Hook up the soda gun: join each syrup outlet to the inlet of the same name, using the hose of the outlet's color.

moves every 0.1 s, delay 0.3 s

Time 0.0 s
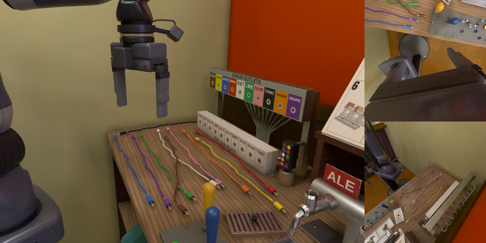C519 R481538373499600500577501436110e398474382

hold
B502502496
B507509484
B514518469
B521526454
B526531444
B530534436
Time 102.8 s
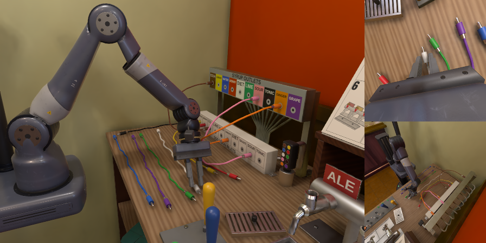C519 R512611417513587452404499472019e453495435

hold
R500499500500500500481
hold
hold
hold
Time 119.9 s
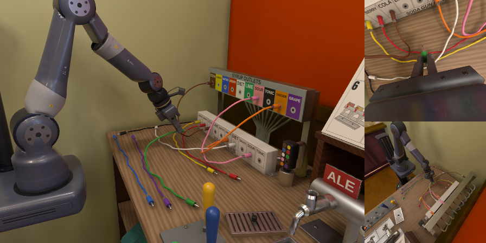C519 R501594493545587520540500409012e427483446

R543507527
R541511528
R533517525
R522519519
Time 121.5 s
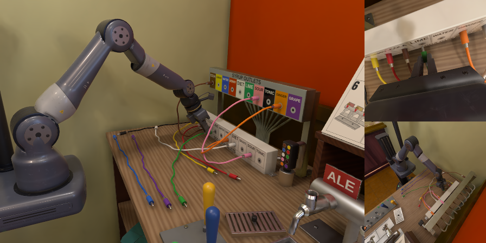C519 R531604513545587520540499408012e449502461

R508499503501500499500
R511498504501500498500
R513498505
R513498506
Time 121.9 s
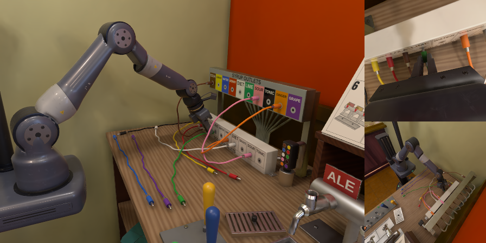C519 R533604514545587519540499408012e451504462

R514498506502500497500
R515499507
hold
R512498505
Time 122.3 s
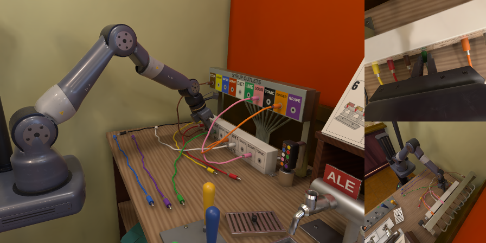C519 R535604514544588518540499408013e452506463

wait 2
R504498502
R498498499502499497500
R496498498
hold
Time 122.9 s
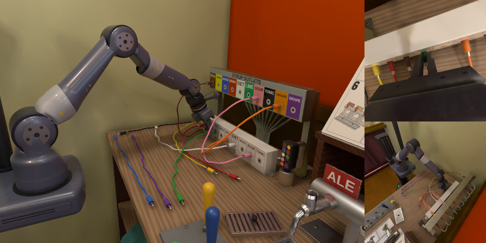C519 R535604515545588519540499408013e452506463

hold
R498498499500500500513
R499498499
hold
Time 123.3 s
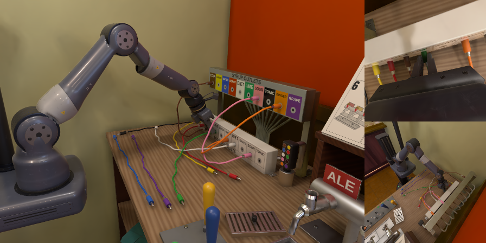C519 R535604515546587520540500408013e451505463

hold
hold
hold
R499499499
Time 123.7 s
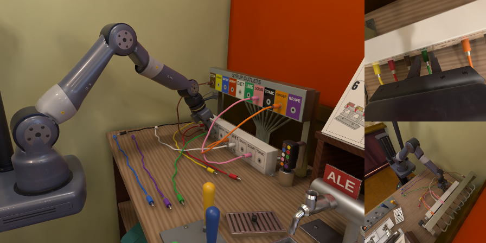C519 R535604515546587520540500408026e451505463

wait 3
R495490497
R490481493
R483472482500496499500
R478470470500492500500
R473476460500486500500
R468487458500480500500
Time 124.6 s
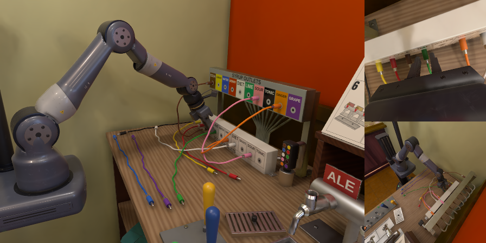C519 R532599513546587520541499409026e447498459

R457494464500477500500
R447497474500476500500
R442498483499475500500
R439499488499475501500
